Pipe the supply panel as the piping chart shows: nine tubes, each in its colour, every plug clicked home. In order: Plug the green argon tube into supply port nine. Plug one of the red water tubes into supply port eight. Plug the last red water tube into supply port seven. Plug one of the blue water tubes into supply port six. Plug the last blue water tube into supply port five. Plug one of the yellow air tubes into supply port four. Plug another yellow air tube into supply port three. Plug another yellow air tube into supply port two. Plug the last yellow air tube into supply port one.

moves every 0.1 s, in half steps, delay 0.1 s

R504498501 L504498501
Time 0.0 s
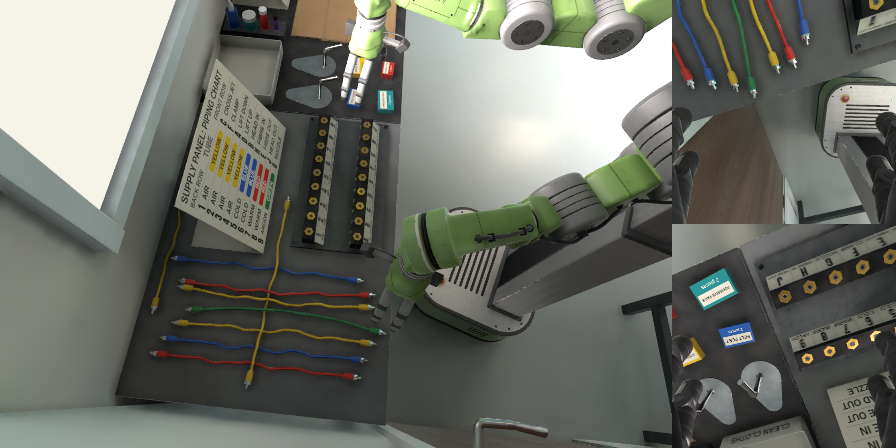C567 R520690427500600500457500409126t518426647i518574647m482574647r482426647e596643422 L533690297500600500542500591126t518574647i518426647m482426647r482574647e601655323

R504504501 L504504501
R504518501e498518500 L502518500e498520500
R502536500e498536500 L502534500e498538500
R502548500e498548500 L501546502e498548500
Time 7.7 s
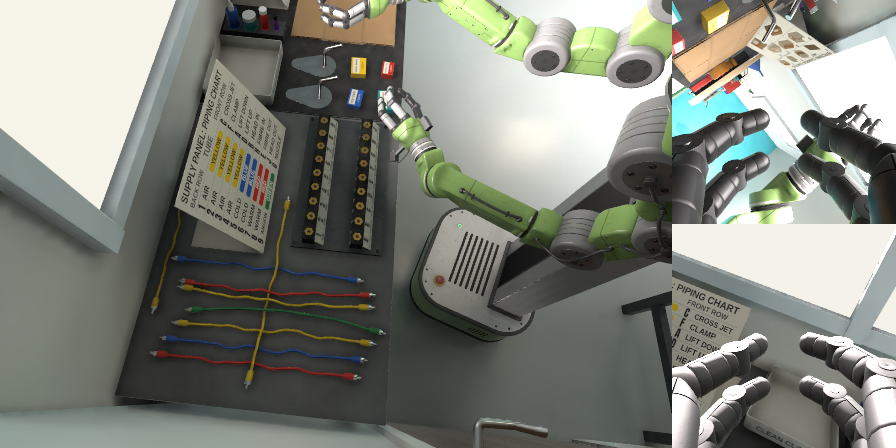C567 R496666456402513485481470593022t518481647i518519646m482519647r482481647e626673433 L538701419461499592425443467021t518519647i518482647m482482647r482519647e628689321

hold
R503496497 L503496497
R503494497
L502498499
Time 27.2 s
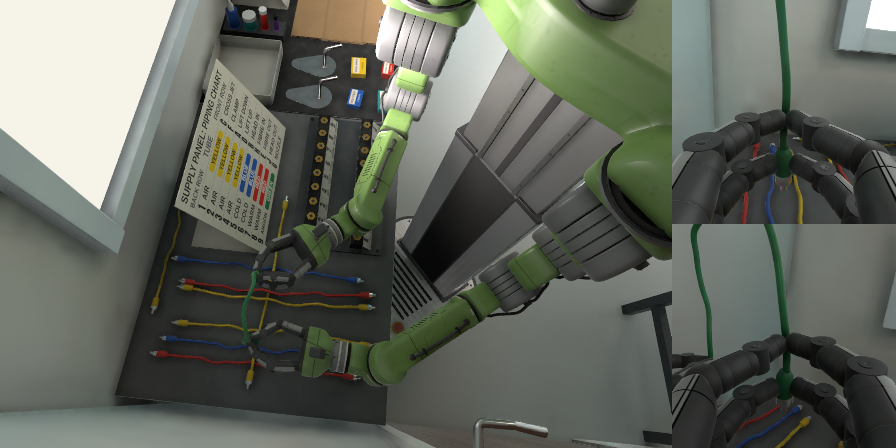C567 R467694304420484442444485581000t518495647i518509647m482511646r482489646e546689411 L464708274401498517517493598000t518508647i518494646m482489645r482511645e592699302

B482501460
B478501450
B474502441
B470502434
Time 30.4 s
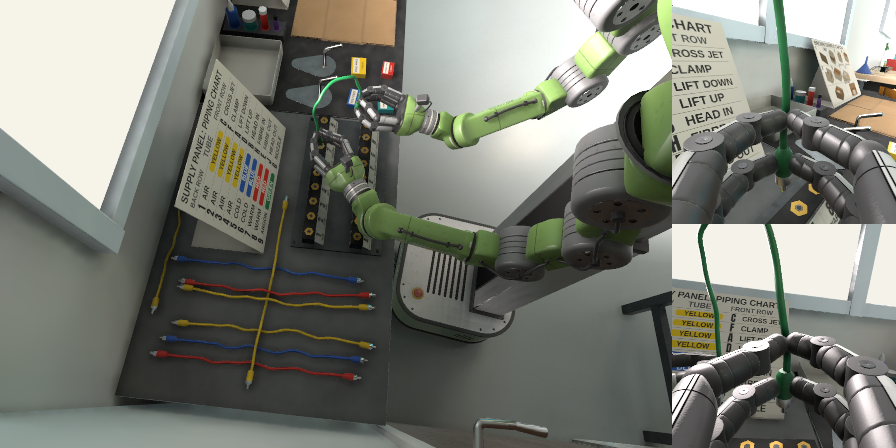C567 R520695408403484519521486597000t518496646i518509648m482511646r482489646e650689424 L494707394450498587586494550000t518508647i518495646m482489645r482511645e600699317

R530538476489494500500 L497506571496536505500
R527544479490492498500 L502506580496536505500
R523544484491490496500 L509510583498534505500
R514552489490490493500 L514518583499530506500m500544467
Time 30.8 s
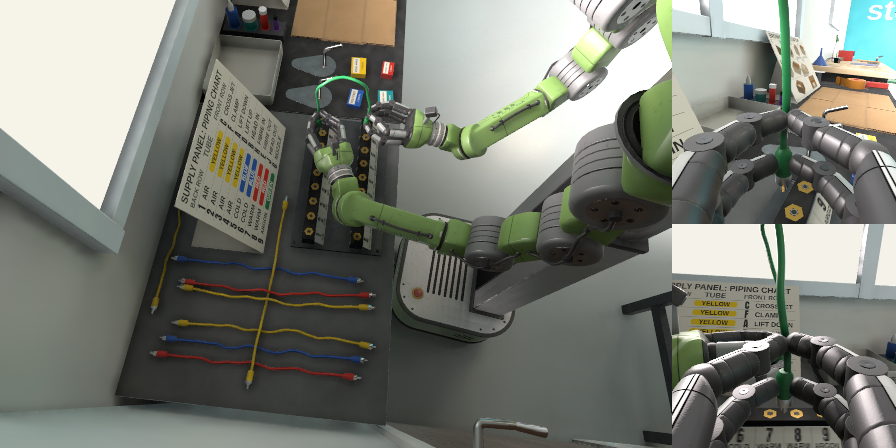C567 R526704404402487516517493598000t518496646i518509648m482511646r482489646e651689429 L494709409473499596596497527000t519508647i518495646m482489645r482511645e585698322

R506558492490492493500 L514526576502524505500
R501556494493494495500 L510534557503514503500t500464474
R497546497497496497500 L505534533501506503500
R499524497499498497500 L502522514
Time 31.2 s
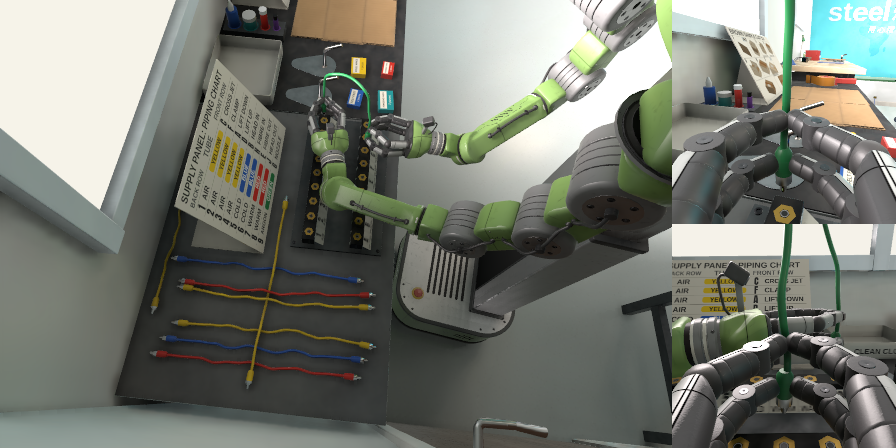C567 R526715402401491511511499599000t518496646i518509648m482511646r482489646e651691429 L497715424487496599599500513000t518508647i518496645m482489645r482511645e572696329

L503506503
hold
R501498498
hold
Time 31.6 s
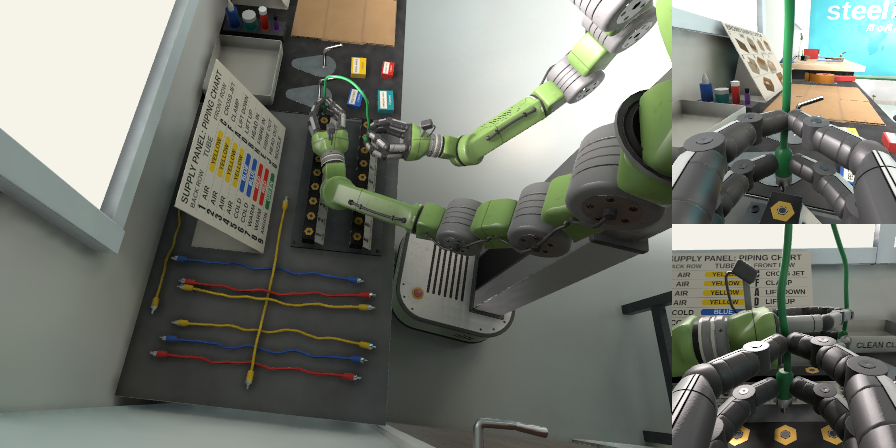C567 R526717402401492511511499599000t518496646i518509648m482511646r482489646e651691429 L497717425487497599599501513000t518508647i518496645m482489645r482511645e571696330

hold
L498498499
hold
hold
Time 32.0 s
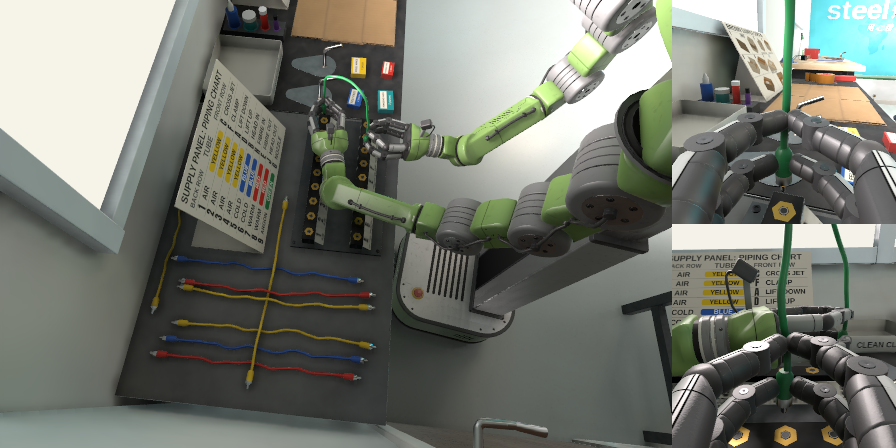C567 R526717402401492511511499599000t518496646i518509648m482511646r482489646e651691428 L496717425487497599599501513000t518508647i518496645m482489645r482511645e571696331

hold
hold
R502510501500498500500 L502508501
R500522500 L502520501
R500526500 L503524499502498501500
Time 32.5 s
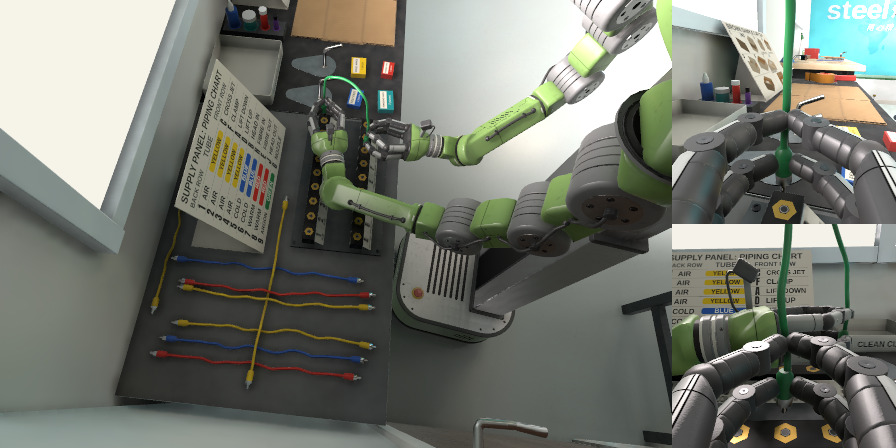C567 R526719402401492510510499599000t518496646i518509648m482511646r482489646e651692428 L496718425487497599599501513000t518508647i518496645m482489645r482511645e570696331

R503524499 L503522499
R503520499 L503520499
R503518499 L504518500
R501510498
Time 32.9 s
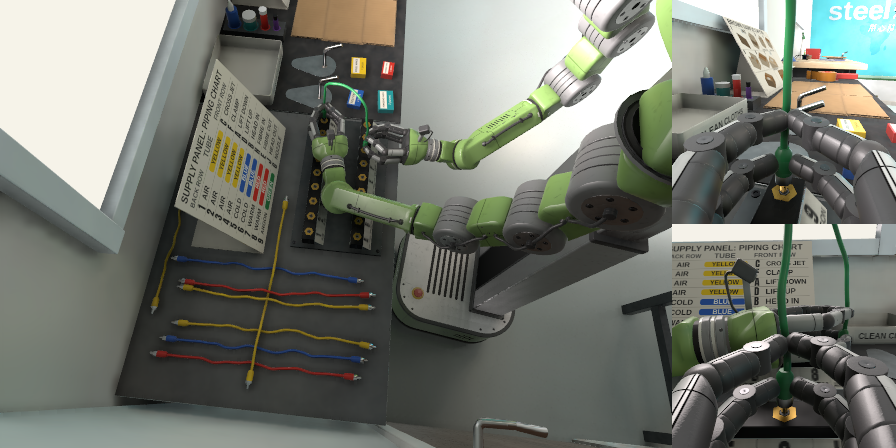C567 R526723402401492510510499599000t518497645i518509647m482511646r482489646e649693427 L497723425486496599599501514000t518508647i518496645m482489645r482511645e569696331

hold
L501504498
hold
hold
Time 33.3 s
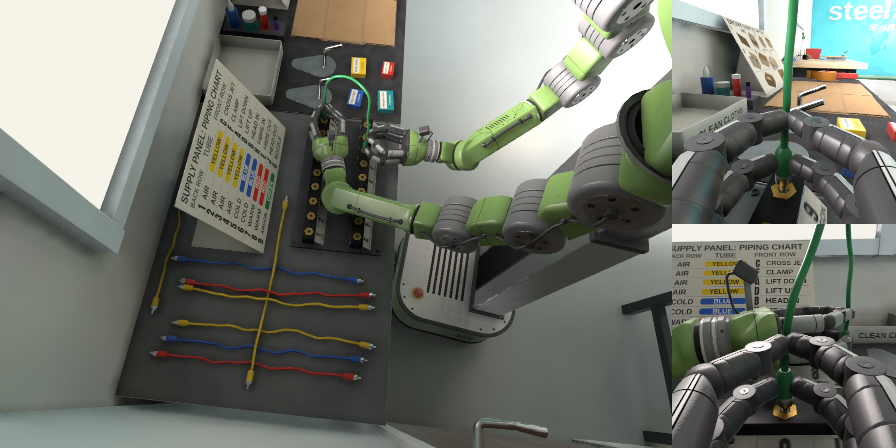C567 R526724402401492510510499599000t518497645i518508647m482511646r482489646e649693427 L497723425486495599599501514000t518508647i518496645m482489645r482511645e569696332

hold
R500510500 L503510499
R500516500 L503516499
R500524500 L501522498
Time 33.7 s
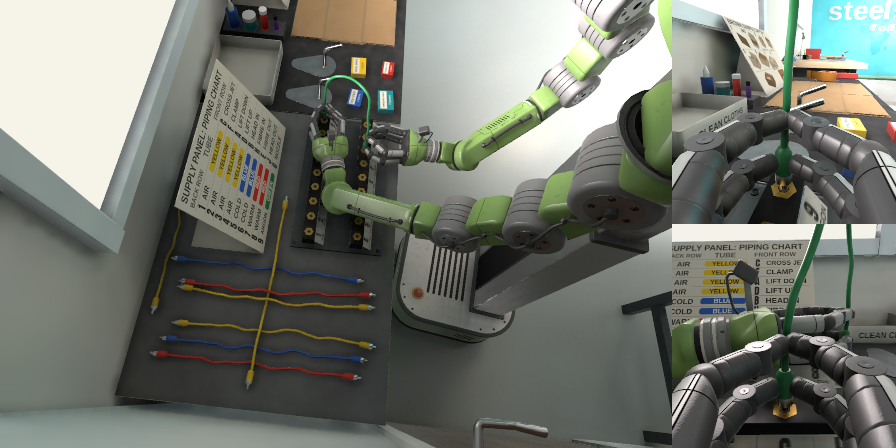C567 R526724402401492510510499599000t518497645i518508647m482511646r482489646e649693427 L497724425486495599599501514000t518508647i518496645m482489645r482511645e568696332

R500528500 L501526498
R500528500m500454465 L503528499
R497524501 L503530499
hold
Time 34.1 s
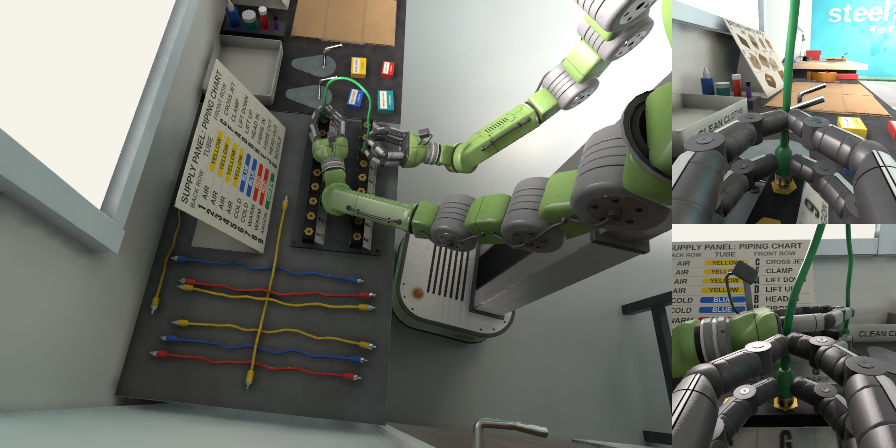C567 R526726402401490510511499599000t518497645i518508647m482511646r482490646e648694426 L497725425486494599599502514000t518508647i518496645m482489645r482511645e567695333

R497522501 L500524500
R497510501501498494500 L500512500
R497498501 L500500500
R497496501 L500496500
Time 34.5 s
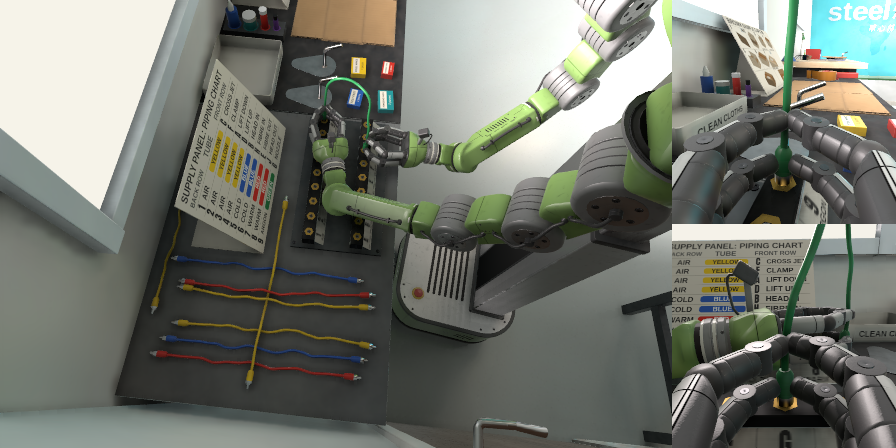C567 R526726402401492510510498599000t518497645i518508647m482511646r482490646e648694426 L497725425486495599599502514000t518508647i518496645m482489645r482511645e567695333

hold
R500498500
hold
Rt501532477i500453461m500455466r500544466 Lt500465475i500543464r500456467
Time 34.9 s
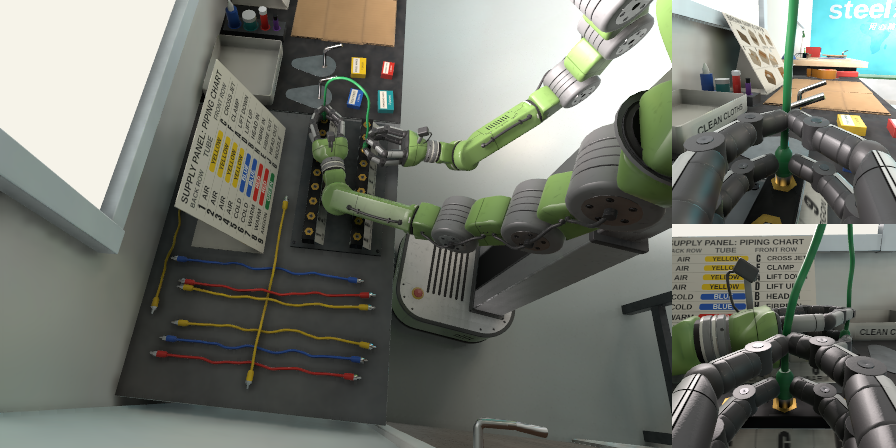C567 R526725402401493509510498600000t518497645i518508647m482511646r482489646e649694427 L497725425486496599599501514000t518508647i518496645m482489645r482511645e568696332

Rt500522485i500463473m500464477r500535477 Lt500474483i500532476m500534478r500466478
Rt500501496i500488491m500487493r500512493 Lt500494494i500508494m500512494r500488494
Rt500486501i500508499m500506501r500494501 Lt500509499i500488501m500494501r500506501
Rt501484501i500512500m500509501r500492501 Lt500510499i500484501m500491501r500508501
Rt501484502i500515501m500510501r500492501 Lt500511501i500482502m500491502r500508501
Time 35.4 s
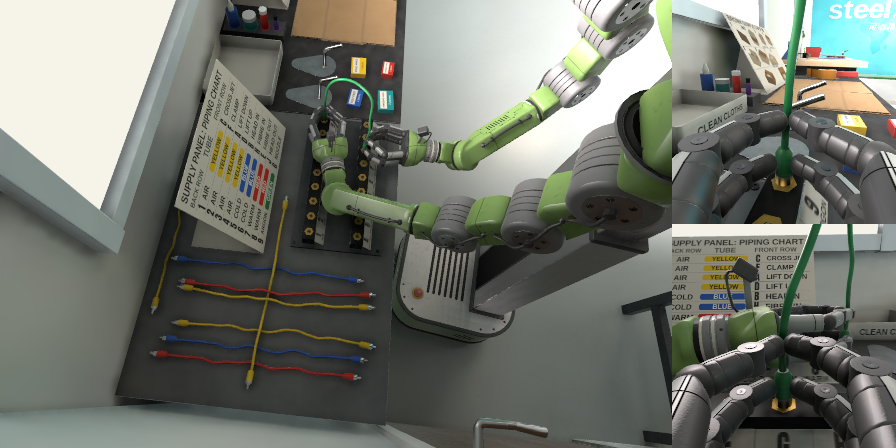C567 R526725402401493510510498600003t518490645i518509645m482513646r482486646e649694427 L497725425486496599599501514004t518512645i518492645m482487645r482514646e568696332

Rt500493501i500509501 Lt500505501i500491501
Rt500499500i500502500m500502500r500498500 Li500498500m500498500r500502500
R505500498t500502500m500499500r500501500 L502500495t500499500i500501500m500501500
R523502493 L502500477497504501500r500499500
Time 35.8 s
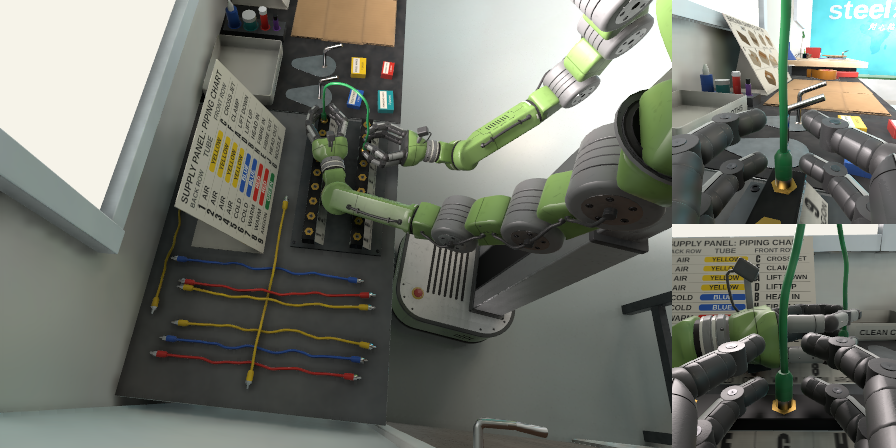C567 R526725402401493510510499600024t519480646i518520646m482520646r482480647e649694427 L497725425486496599599501514024t518520647i518480646m482480647r482520647e568696332

R544500489499500502500 L502496455496504500500i500501500
R557486486501500503500 L502488426491502500500
R556466483503498503500 L506476408488496501500
R535436476507496503500 L510462408488486503500
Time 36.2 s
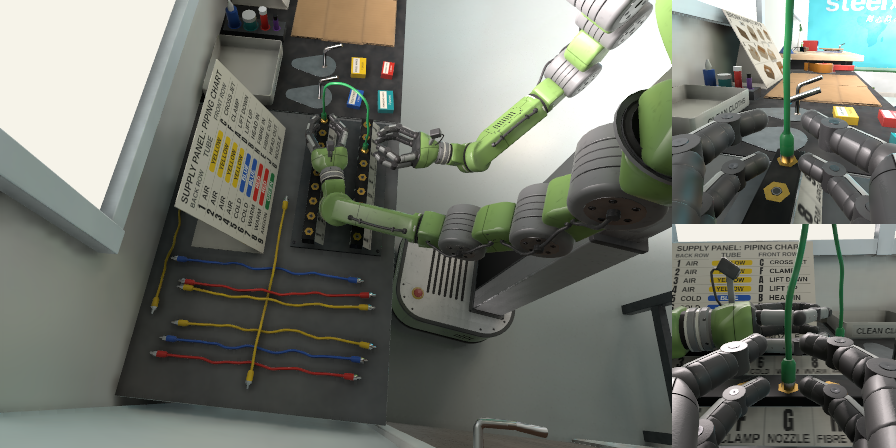C567 R535724400401492509509498600022t519481646i518519646m482519646r482481647e650691433 L497723414488501599599502512023t518519647i518481646m482481647r482519647e572697328

R507412470511494505500 L514454419488476503500
R481404468510494507500 L518460434489470504500
R466406468510494507500 L522474446494468504500
R464420473509496504500 L520490459498472505500
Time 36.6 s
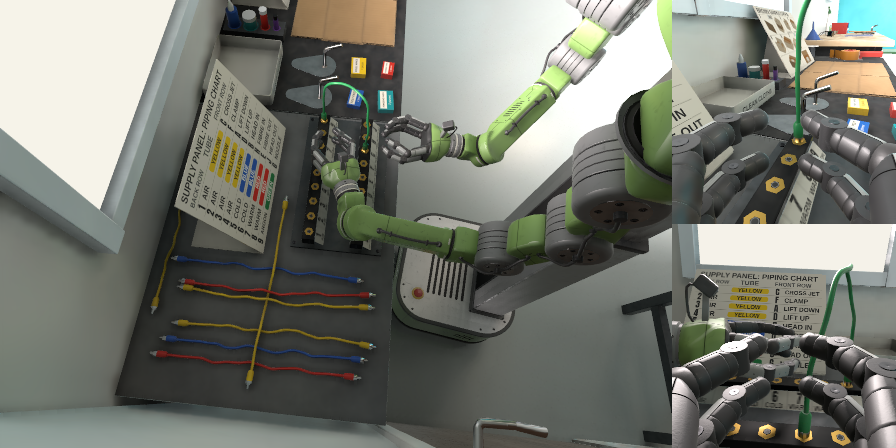C567 R535706394401489504505492600022t519481646i518519646m482519646r482481647e651687440 L500716398471509595596506529022t518519646i518481646m482481647r482519647e589699320

R469438482507498503500 L516500468500478504500
R482466492505498504500 L510502483
L502502495502496501500
L500500500
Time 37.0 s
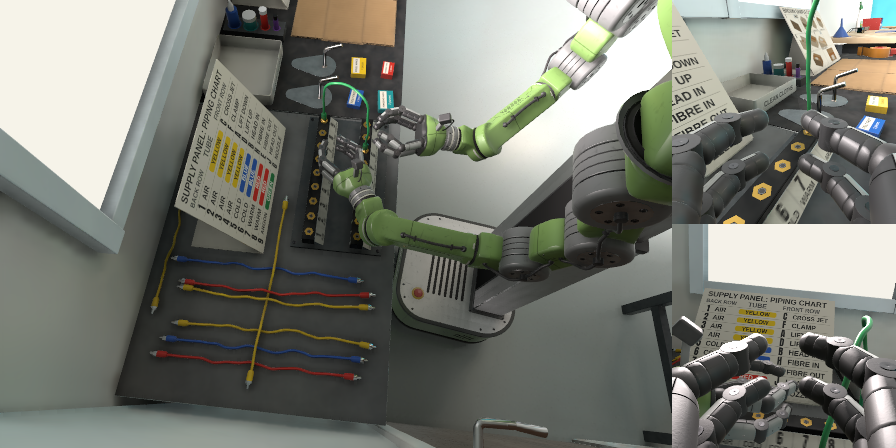C567 R530695391401486502504487599022t519481646i518519646m482519646r482481647e651687436 L502715392459509591591508541022t518519646i518481646m482481647r482519647e602699316

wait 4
L503500499
hold
hold
hold
B501500503
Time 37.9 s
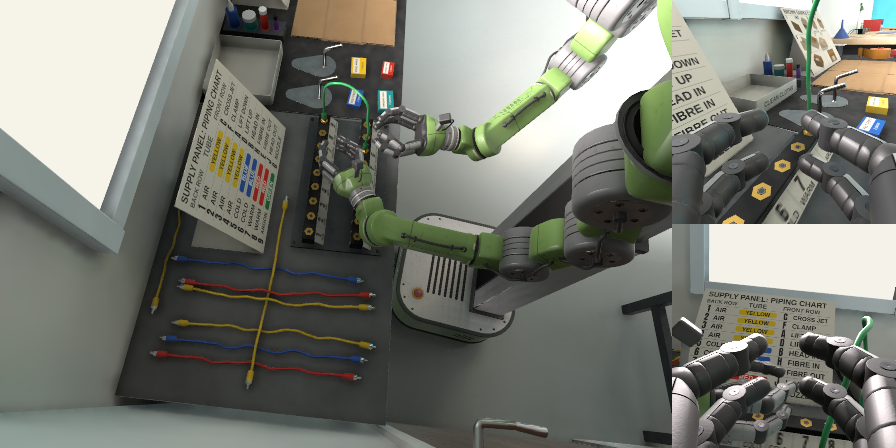C567 R530695391401486502504487599022t519481646i518519646m482519646r482481647e651687435 L502715392458508590591508541022t518519646i518481646m482481647r482519647e602699316

B504500510
B509500521
B514500533
B519501544
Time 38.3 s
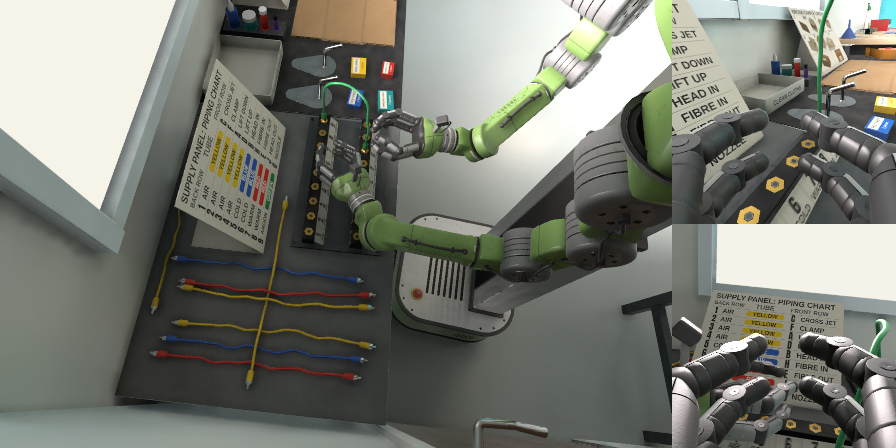C567 R527695387401485498500487599022t519481646i518519646m482519646r482481647e647687437 L499715387455508589589508545022t518519646i518481646m482481647r482519647e602699316

B522501553
B526501561
B529501569
B531502575
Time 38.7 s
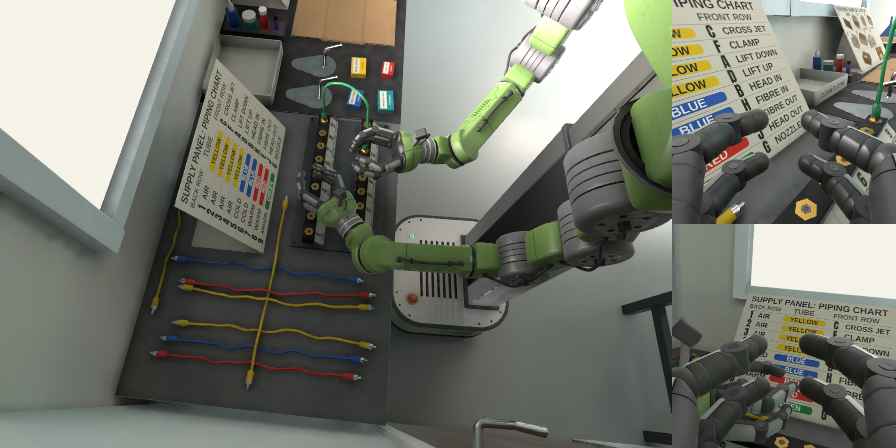C567 R514695372403486482484487598022t519481646i518519646m482519646r482481647e627687440 L486715368441508580581508559022t518519646i518481646m482481647r482519647e600699314

B533502579
B534502582
B534502582
B534503581
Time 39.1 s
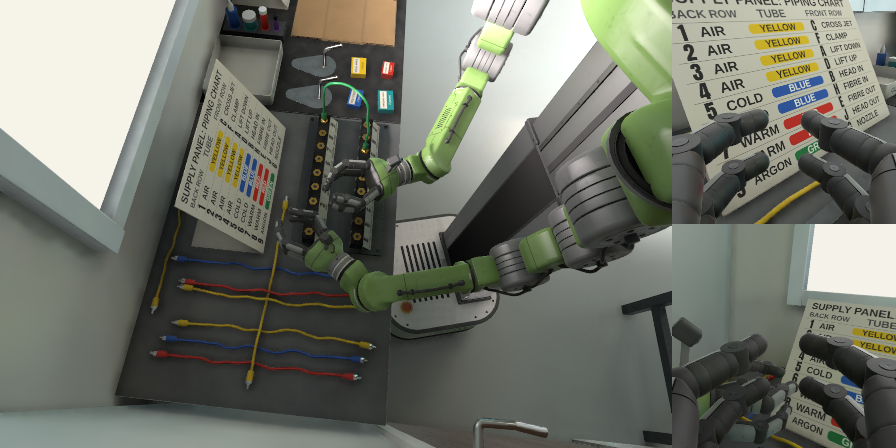C567 R500695347409486460462488591022t519481646i518519646m482519646r482481647e595687439 L475715337424509564565508576022t518519646i518481646m482481647r482519647e597699311

B533503578
B531502574
B528501567
B525501560
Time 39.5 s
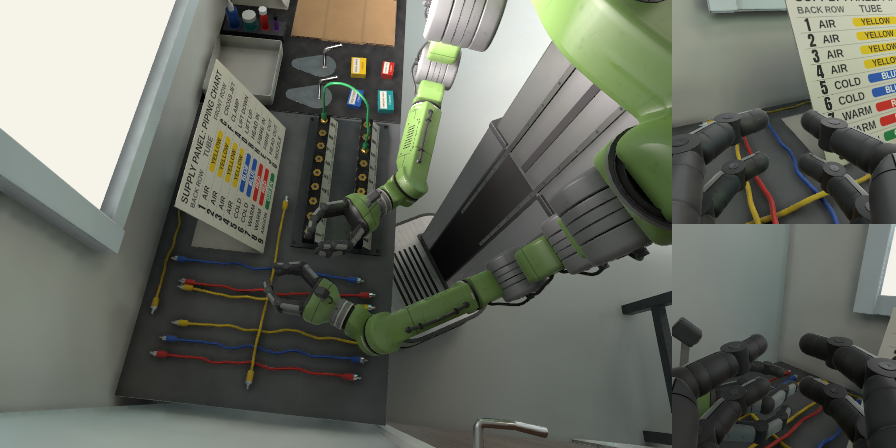C567 R493696320421486441442487581022t519481646i518519646m482519646r482481647e565687431 L470716305412509546547508588022t518519646i518481646m482481647r482519647e596699306

B521501552
B517501542
L503498501 B513500531
B508500519
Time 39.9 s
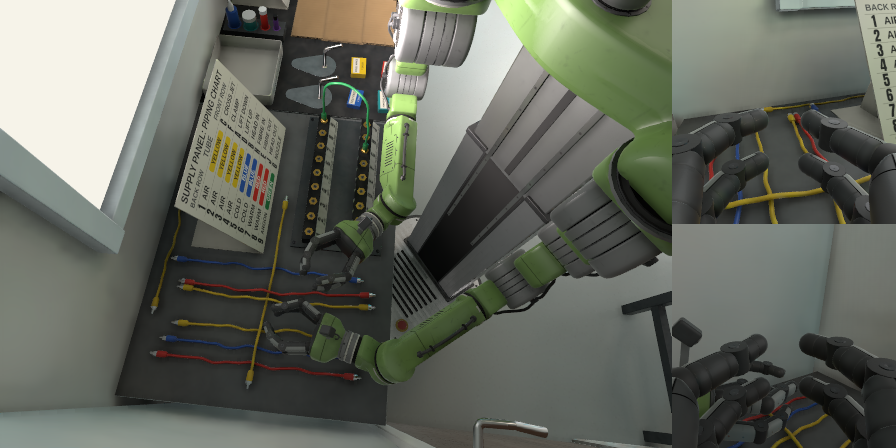C567 R492696303430486430431487572022t519481646i518519646m482519646r482481647e545687422 L472716284406509533534508594022t518519646i518481646m482481647r482519647e596699304

B503500508
hold
hold
R474504492507492502500 L511518494499496496500
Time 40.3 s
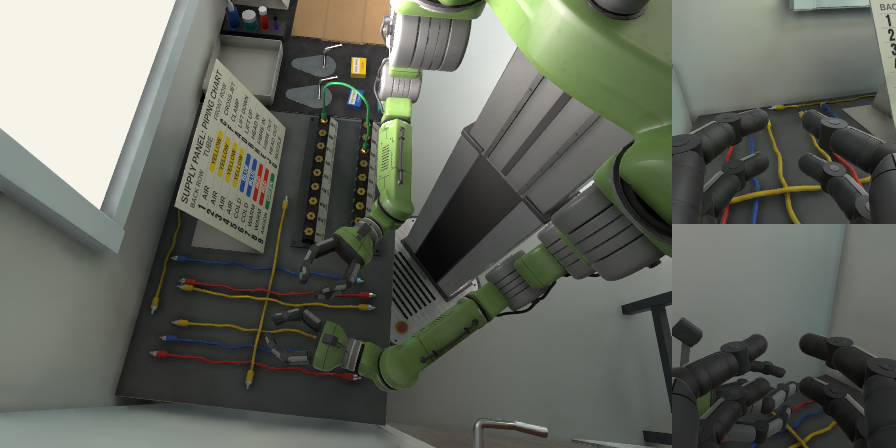C567 R492695300431486429430487570022t519481646i518519646m482519646r482481647e541687420 L472715281405508531531508595022t518519646i518481646m482481647r482519647e596699303

R444510479515482501500 L519538487499492492500
R428518474525478498500 L525548485500492487500
R428524474530476496500 L524544490499492485500
R428524469532474495500 L521536495499494484500
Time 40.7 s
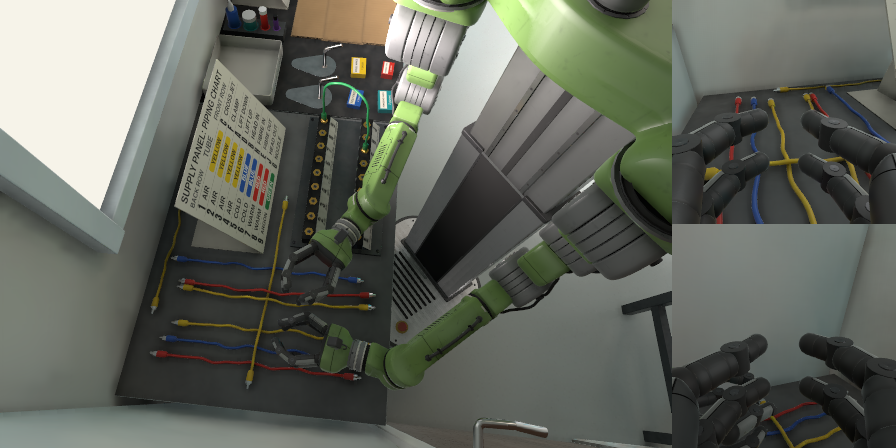C567 R481698296440495420422480559022t519481646i518519646m482519646r482481647e552688415 L476723279405515526528506596022t518519646i518481646m482481647r482519647e598699305

R430518467532472495500 L519526500499496484500
R434518468532474495500 L516512499498496482500
R442522471532476495500 L515504499498498482500
R449524475532476495500 L513500502497500480500
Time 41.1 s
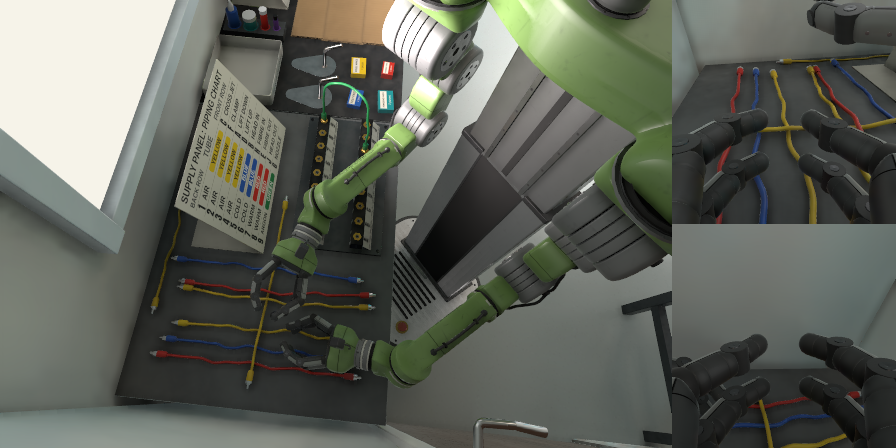C567 R468703288456515411412471538022t519481646i518519646m482519646r482481647e553695398 L480728278406527523525504597022t518519646i518481646m482481647r482519647e601698307

R455522479534476495500 L514498504499500477500
R458520483534476495500 L516494503499500477500
R461520486533476497500 L518492504500500477500
R465520489533474497500 L521490506500500475500
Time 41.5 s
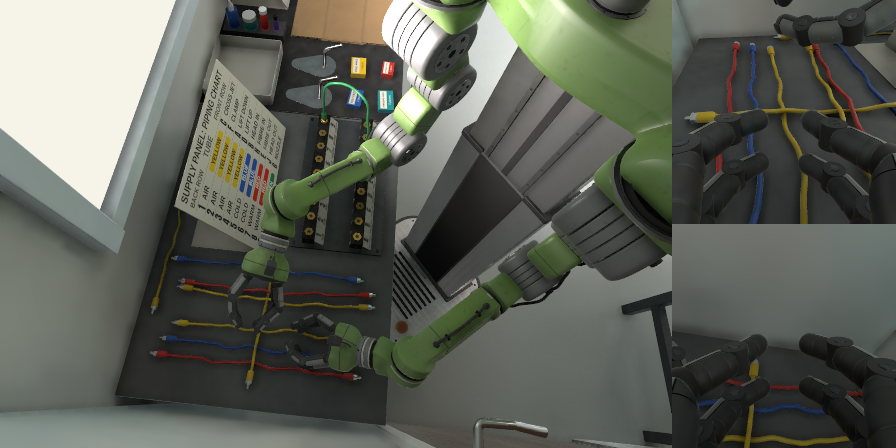C567 R458709283473536411407467515022t519481646i518519646m482519646r482481647e540695385 L483728279412541523525501597022t518519646i518481646m482481647r482519647e602696307

R468518492534476499500 L521488506499500473500
R469516496532476502500 L523486507499500473500
R470516498533476504500 L525486511499500473500
R472514499531474504500 L525488512498500475500
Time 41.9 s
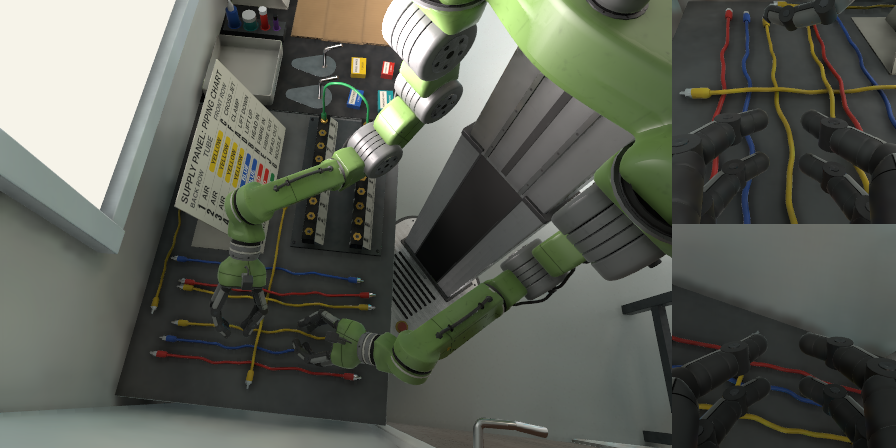C567 R451714282488556418406466490022t519481646i518519646m482519646r482481647e525692375 L488726280421558522525496597022t518519646i518481646m482481647r482519647e602693307

R473514503532474506500 L525488512498498475500
R474514505530474507500 L525488512499498473500
R475514506530474509500 L526488514499498473500
R476514510529474509500 L527492516497498473500
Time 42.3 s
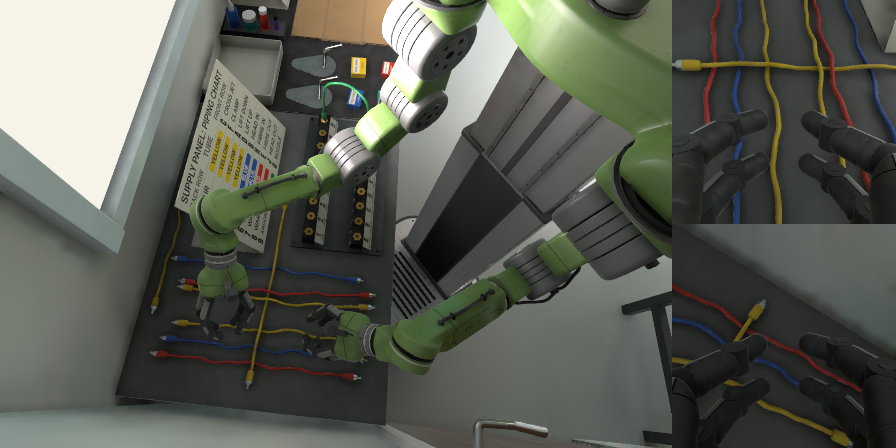C567 R446717283500572431412467466022t519481646i518519646m482519646r482481647e512687367 L493724282433571521522493597022t518519646i518481646m482481647r482519647e602691306

R477514514527474512500 L527494516497498473500
R475514519527472512500 L525494519497498473500
R474514524525472511500 L526496521497496473500
R473514526525472511500 L525498523497496473500
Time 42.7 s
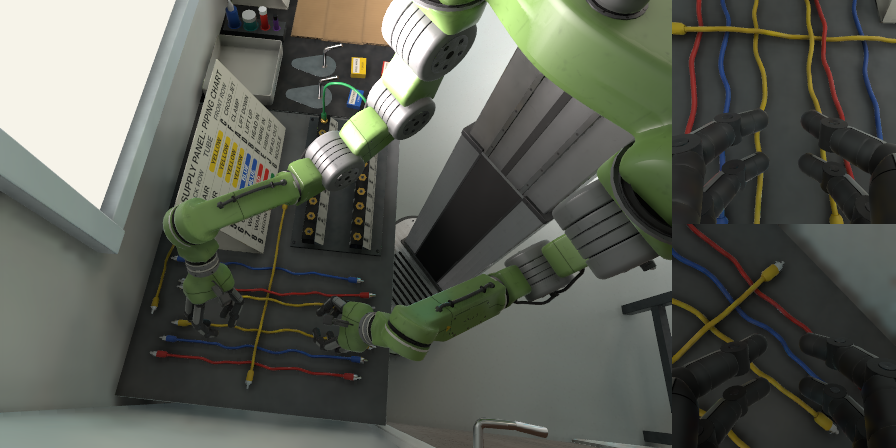C567 R440721286506584447424469443022t519481646i518519646m482519646r482481647e502681361 L499724286447583518518491598022t518519646i518481646m482481647r482519647e601688305

R474514530525472512500 L525500525497496473500
R474512534523470513500 L528500526495494474500
R472510537523470511500 L529500528494494475500
R473508539522470509500 L528504533494494477500
